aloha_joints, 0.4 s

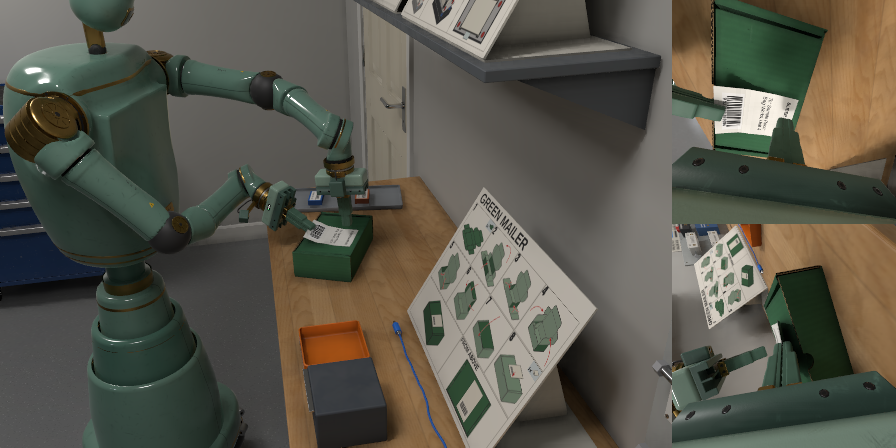R joints 43 -6 -78 82 13 -129 46, 495 24 85, 85 -36 -38, -35 14 -93, 0. L joints 89 1 -96 49 113 -93 -17, 589 19 110, 8 0 -100, 99 -8 8, 0. Torso joints 372. Base. Camera 859 -1253 735, -20 88 -44, 98 20 -5
[1.551, 0.009, -1.680, 0.861, 1.980, -1.626, -0.292, 0.00, 0.746, -0.103, -1.363, 1.425, 0.232, -2.256, 0.795, 0.00, 0.372, 0.000, 0.000, 0.000]

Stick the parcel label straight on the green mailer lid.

[1.492, -0.026, -1.683, 0.791, 1.918, -1.563, -0.341, 0.00, 0.746, -0.102, -1.362, 1.427, 0.234, -2.256, 0.793, 0.00, 0.372, 0.000, 0.000, 0.000]
